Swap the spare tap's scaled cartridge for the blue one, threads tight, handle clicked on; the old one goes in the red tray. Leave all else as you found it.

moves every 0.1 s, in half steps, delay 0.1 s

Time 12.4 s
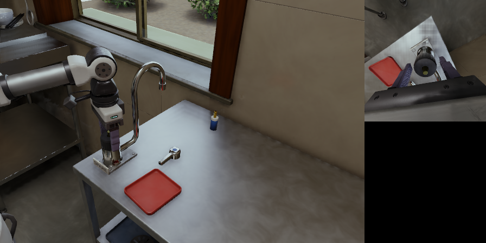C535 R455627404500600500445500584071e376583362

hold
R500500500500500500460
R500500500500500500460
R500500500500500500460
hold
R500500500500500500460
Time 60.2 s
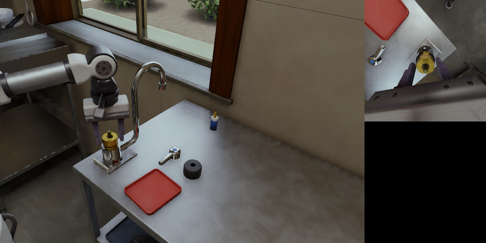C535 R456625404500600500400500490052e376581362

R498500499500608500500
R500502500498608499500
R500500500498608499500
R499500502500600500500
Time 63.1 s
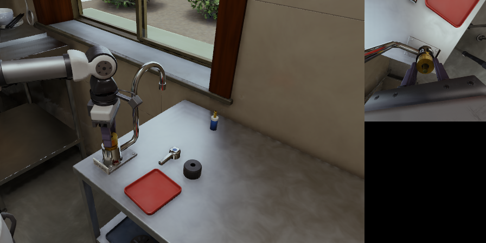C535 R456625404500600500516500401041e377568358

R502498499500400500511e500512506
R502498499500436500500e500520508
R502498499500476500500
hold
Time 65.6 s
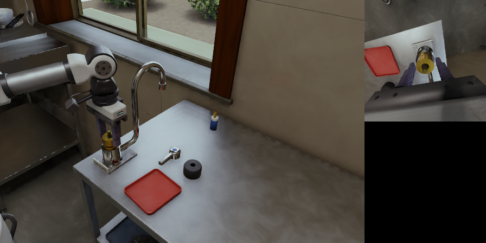C535 R455625404500600500436500577052e376583362

R500500500500524500500
hold
R500500500500500500460
R500500500500500500460
R500500500500500500460
hold
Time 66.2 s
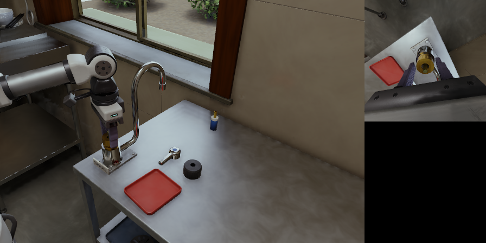C535 R455625404500600500445500584051e376584362

hold
R500500500500500500490
R500500500500492500490
R500500500500454500490
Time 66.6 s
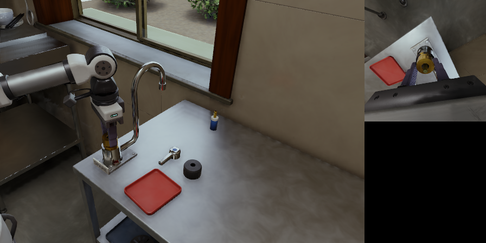C535 R455625404500600500445500583041e376584362

R500500500500414500500
R500500500500396500500
R500500500502394501500
R500500500502392501500
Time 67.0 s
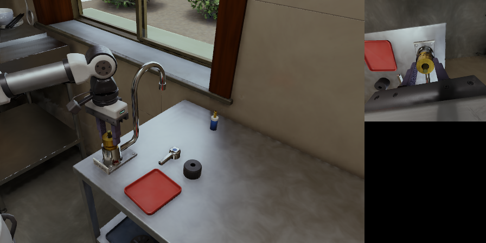C535 R455625404500600500404500527041e376580361

R500500500501392502500
R500500500499392502500e503462490
R500500500501392502500
R500500500501392502500
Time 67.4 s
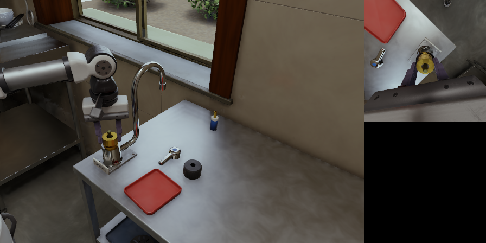C535 R455625404500600500409500458041e376573359

R500500500499392502500
R500500500499392502500
R500500500499392502500e502492499
R500500500499392502500e502498501
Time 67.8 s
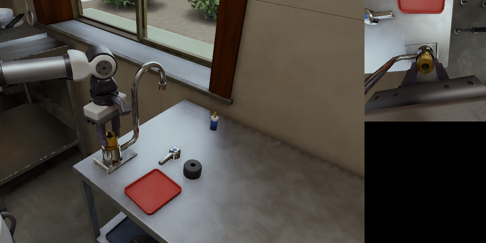C535 R456625404500600500476500403041e377568358

R500500500500392500500e501504502
R501500498500392500500e501504502
R502500499500398500511
R502500499500436500500
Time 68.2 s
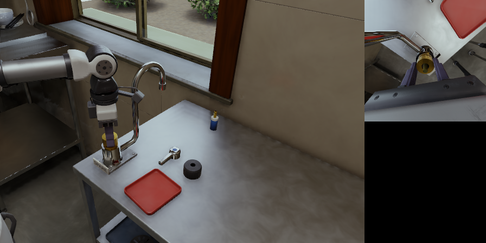C535 R456625404500600500544500410041e377567358

hold
hold
R501500498500500500500
hold
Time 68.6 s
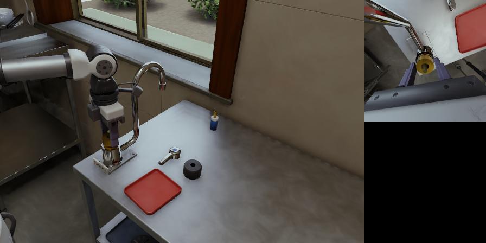C535 R456625404500600500560500420052e378566357

hold
hold
R500500500500546500500
R500500500500590500500
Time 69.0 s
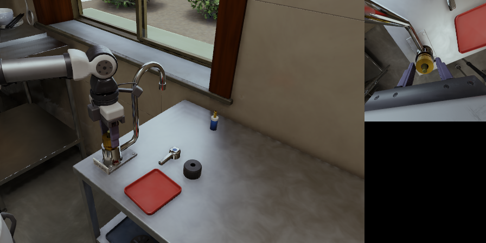C535 R456625404500600500550500413052e377567358

R500500500500606500500
R500500500500606500500
R500500500500608500500
R500500500498608499500
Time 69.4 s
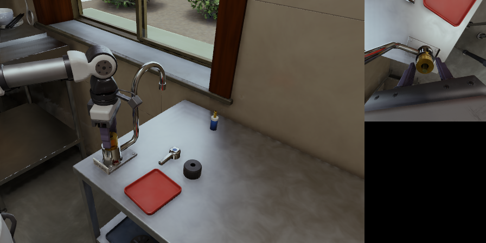C535 R456625404500600500473500404052e376574360

R500500500498608499500
R500500500500608500500
R500500500500608500500
R500500500500608500500e501506502
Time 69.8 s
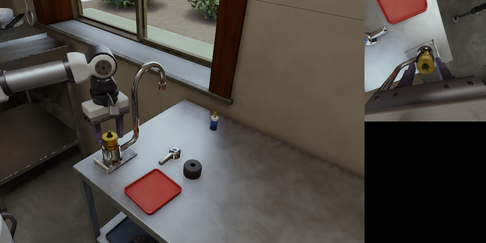C535 R456624404500600500408500461052e376581362

R499502502500608500500e501492498
R498500499500608500500
R498500499498608499500
R500500500498608499500
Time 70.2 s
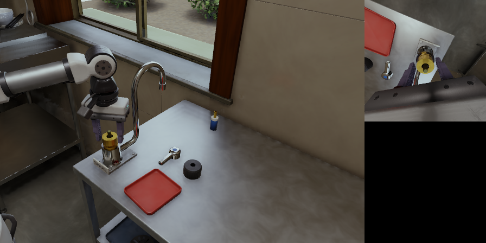C535 R455624404500600500405500530052e376582362

R500500500500608500500
R500500500500600500500
R500500500500564500500
hold
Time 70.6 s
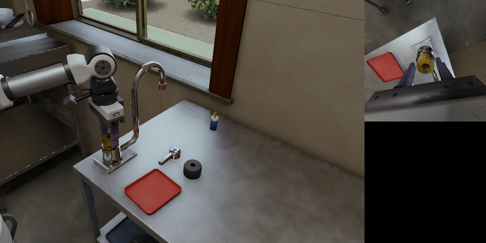C535 R455624404500600500444500583052e377586363

hold
R500500500500500500460
R500502500500500500460
R500500500500500500460
R500500500
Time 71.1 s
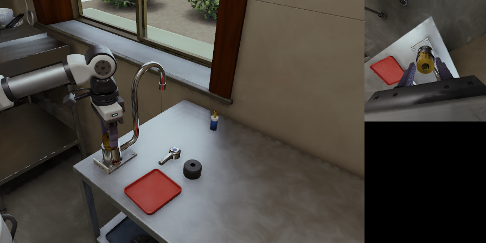C535 R455625404500600500445500584046e377586363

R500500500500500500460
R500500500500500500490
R500500500500492500490
R500500500500454500490
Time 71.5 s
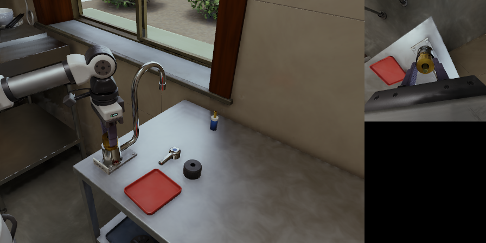C535 R455624404500600500443500582041e376586363

R500500500499416502500
R500498500499396502500e498440485
R500498500502392501500
R500498500502392501500e502448486
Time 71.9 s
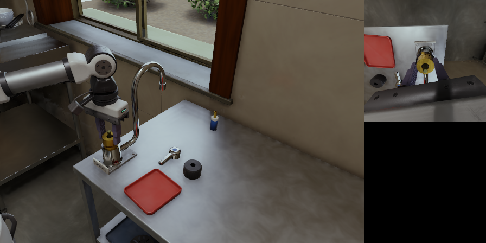C535 R455624404500600500404500527041e376578361

R500498500501392502500
R500496500501392502500e504478495
R500496500501392502500
R500496500501392502500
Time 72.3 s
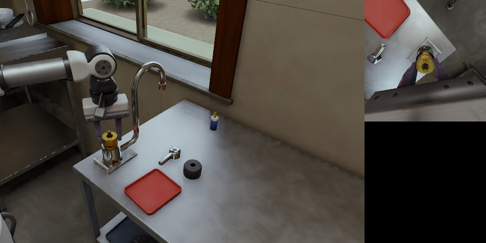C535 R455624404500600500414500449041e376572359

R500496500499392502500
R500494500499392502500e506472493
R500494500499392502500e504488499
R500494500499392502500e501508504
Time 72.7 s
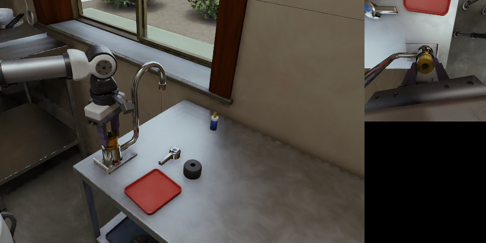C535 R456624404500600500486500401041e377567358

R501494498499392502500
R501494498499392502500e504496501
R501494498500398500500e501502502
R500494500500436500500
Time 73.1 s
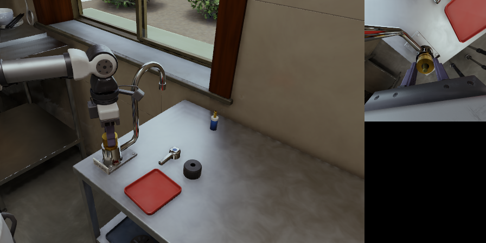C535 R456624404500600500552500415041e377568358

R500500500
R500500500500496500500
hold
R500500500
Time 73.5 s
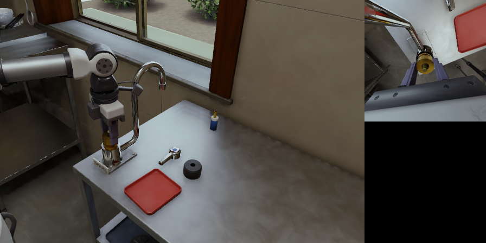C535 R456623404500600500561500420041e377567358

R500496500
R500474500500504500500
R502450499500510500500
R510442495500520500500
R522450490500528500500
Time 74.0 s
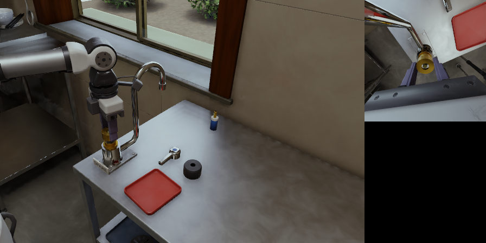C535 R456617403500600500556500417041e378564357

R549474477500534500500
R576496464499538502500
R588514458499540502500
R590524458500540500500
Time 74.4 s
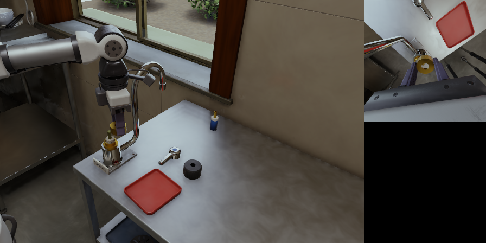C535 R468612398499600500533501406041e387563363

R588532458499540498500
R588536458499540498500
R586538457500540500500
R586540459500540500500
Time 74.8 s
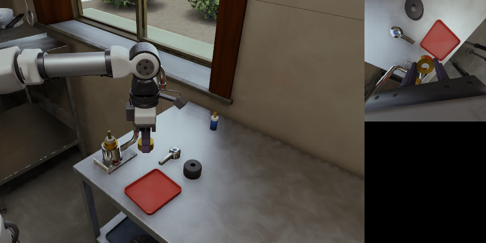C535 R487619388500600500503500400041e400567372

R585542461501538498500
R583544460501538498500
R581546460500540500500
R581548462500540500500
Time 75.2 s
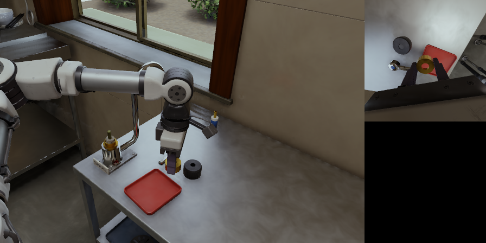C535 R505629379500600500474500403041e417572379

R576552464498536499500
R564552469500530500500
R537548482501522498500
R513542491501514498520
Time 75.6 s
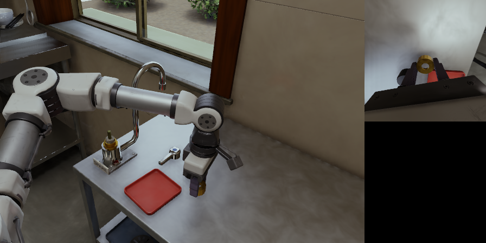C535 R520640372499600500451500413041e430578382

R501524498
R500508500
hold
hold
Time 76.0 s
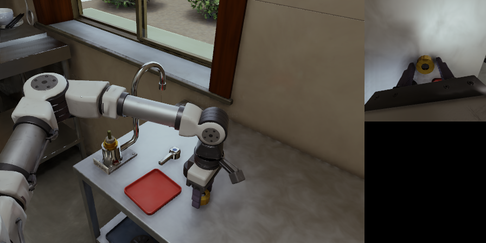C535 R520644371500600500447500415061e431580383

hold
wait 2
R498476501
R493450504500502500472
R466442515502512501500
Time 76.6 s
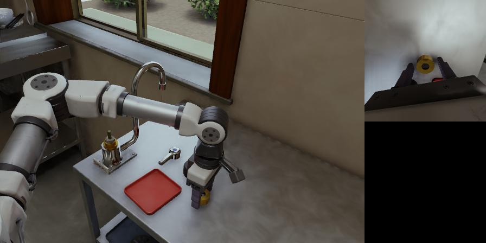C535 R520641371500600500447500415061e429577382

R439448530506524500500
R419452538509538498500
R412452542512548502500
R409454544514554502500
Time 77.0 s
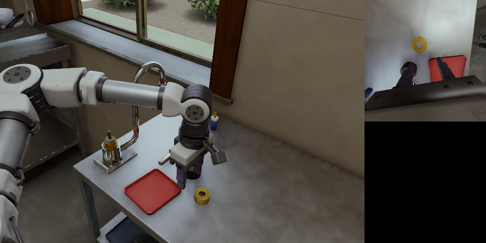C535 R506630378501600506430505429042e412573378

R408456543515556505500
R407458545515556507500
R406458547515556507500
R406462547514556508500
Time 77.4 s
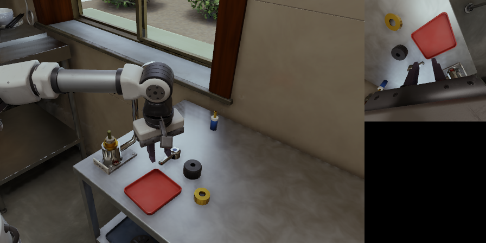C535 R487620388503599517407509464033e392573370

R405464546515554511500
R405468544515552511500
R405472544515550511500
R418486538512538510500
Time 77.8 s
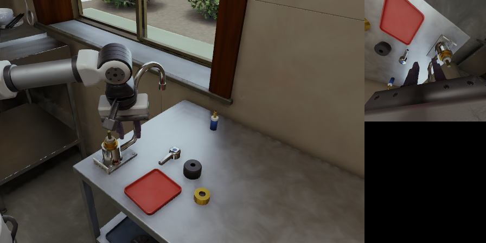C535 R466612398505596527400504503033e375576360

R437500529508524507500
R468506517505512504500
R489502507
R500500500
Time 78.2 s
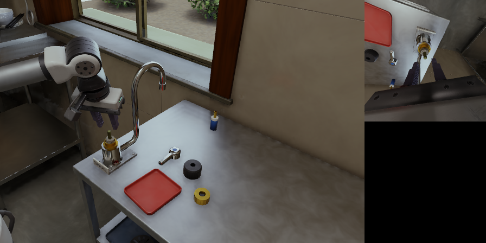C535 R455612404506595531402500519033e369579355

hold
R500504500
R501520502e501514504
R501536502e500526506
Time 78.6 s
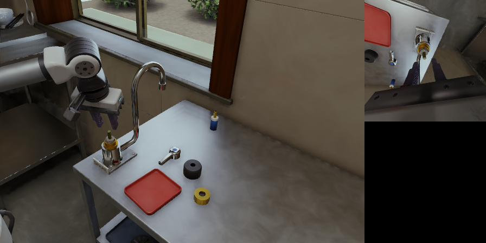C535 R455613404506595531402500519033e369580355

R502542501e499524504
R500536500
R500520500
hold
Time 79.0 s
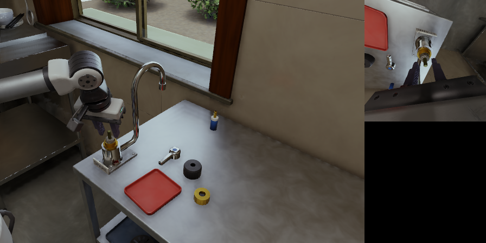C535 R455620404506595531402500519033e369584355

hold
R501500498498500499468
hold
R500500500500500500500
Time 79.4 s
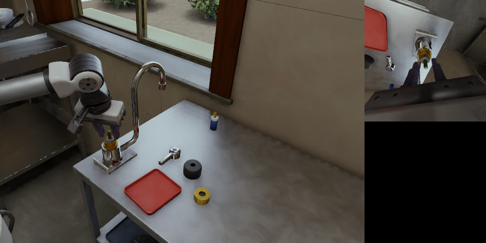C535 R455621404506595531402500519033e369584355

hold
hold
hold
hold
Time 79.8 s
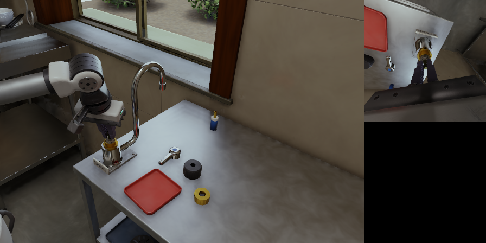C535 R455621404506595531402500519009e369584355

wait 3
R500490500
R500478500
R500458500
R500438500
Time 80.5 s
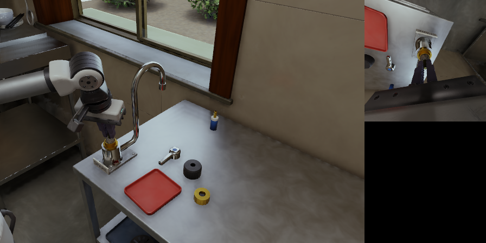C535 R456618404506595530402500519009e369583356

R500430500
R501422498
R499442496
hold
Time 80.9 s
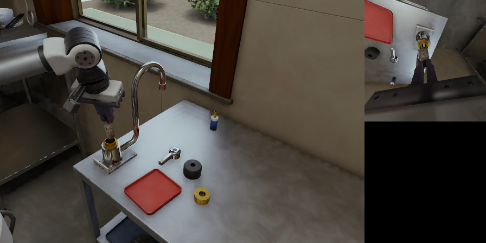C535 R455604404506595531402500519009e371576355

R499516502
hold
hold
R515496484500506500500
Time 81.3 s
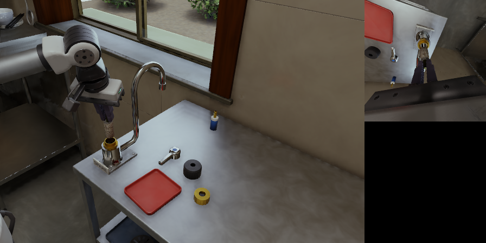C535 R456606404506595531402500519009e371577355

R535494467500512500500
R555506448500518500500
R567522437498522499500
R571534432498526499500
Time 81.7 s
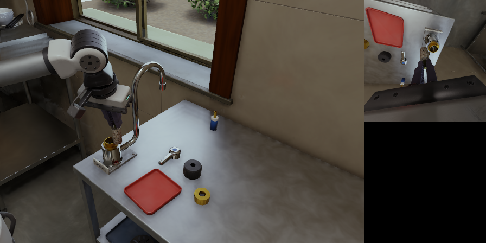C535 R466608394509595530405500531009e375576359

R570540433498526499500
R568542435500526500500
R565544436500524500500
R556544446500520500500
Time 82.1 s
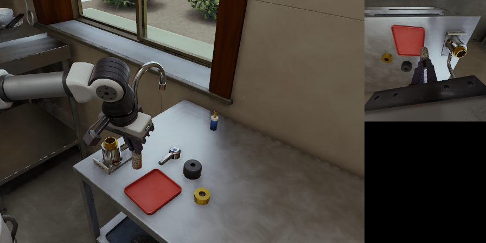C535 R480617379515595528412499548009e383578366

R544538459500516500500
R523522478
hold
hold
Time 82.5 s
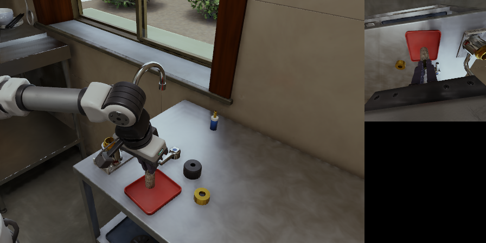C535 R486622374516595527416499554009e387579369

hold
R500500500
R500504500
R500520500
R498538499
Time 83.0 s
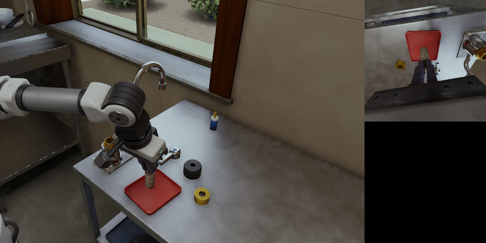C535 R486623374516595527416499554009e387580369

R498538499501502498500
R500526500
R500512500
hold
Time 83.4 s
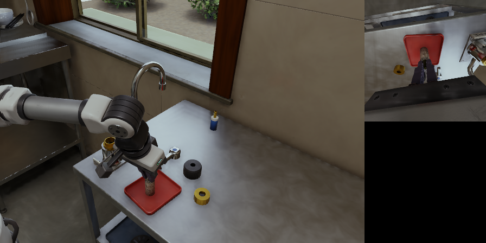C535 R486630374517595526416500555009e386583369

R500502500
hold
hold
R500504500
R500508500
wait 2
R500504500
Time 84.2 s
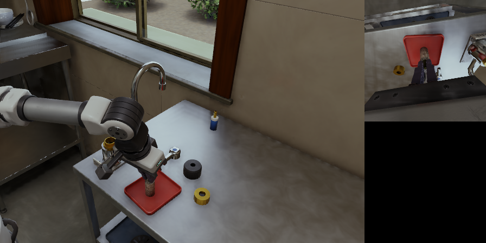C535 R486630374518595527416500555009e386583369

R500502500499500502527
hold
hold
hold
hold
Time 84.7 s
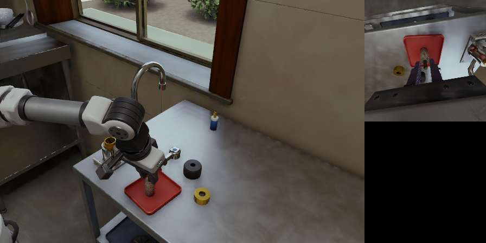C535 R486630374517595526416500555036e386583370

hold
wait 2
R500474500
R503452505
R513454521
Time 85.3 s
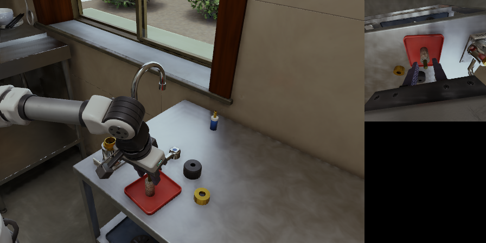C535 R486626374517595527416500555036e387580369

R525472541498500499503
R541484565
R551490580
R554492585
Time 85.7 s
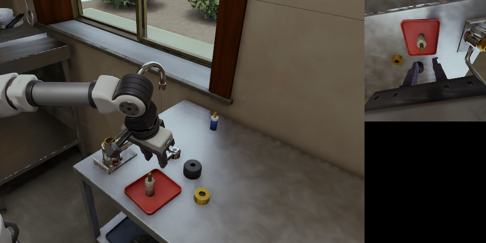C535 R493620384517595525416500555038e395578373

R555494588
R555496588
R554498590
R554498590
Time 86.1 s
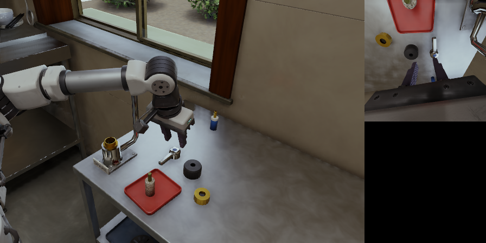C535 R505619403517595525416500555039e407578378

R557498588
R557500588
R555502588
R555502588
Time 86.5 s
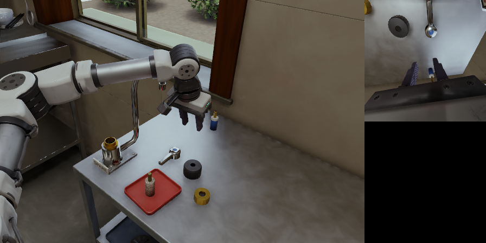C535 R519619424517595525416501555039e423579382

R554502590
R554504590504500499500
R556504586
R548508575
